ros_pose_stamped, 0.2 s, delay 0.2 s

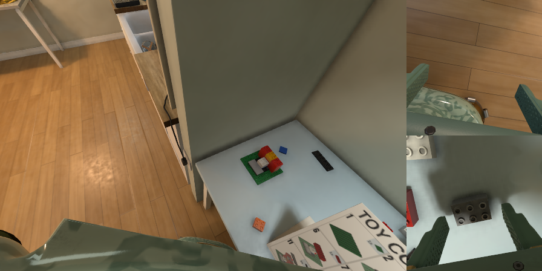R 206 -611 780, -1 0 -100, -73 -68 1, 68. L -59 315 513, -20 30 -93, 84 55 0, 110. Base. Camera 138 12 1363, 58 10 -81, 16 -99 0
right_pose: {position: {x: 0.2059, y: -0.6106, z: 0.7802}, orientation: {x: 0.916, y: -0.400, z: -0.003, w: 0.002}}
right_gripper: {position: 0.0676}
left_pose: {position: {x: -0.0589, y: 0.3146, z: 0.5127}, orientation: {x: -0.467, y: -0.864, z: -0.088, w: 0.163}}
left_gripper: {position: 0.1100}
base: {forward: 0.0000, left: 0.0000, turn_left: 0.000}

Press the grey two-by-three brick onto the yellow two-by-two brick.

right_pose: {position: {x: 0.2078, y: -0.6079, z: 0.7632}, orientation: {x: 0.918, y: -0.396, z: -0.001, w: 0.006}}
left_pose: {position: {x: -0.0587, y: 0.3147, z: 0.5126}, orientation: {x: -0.467, y: -0.864, z: -0.088, w: 0.163}}
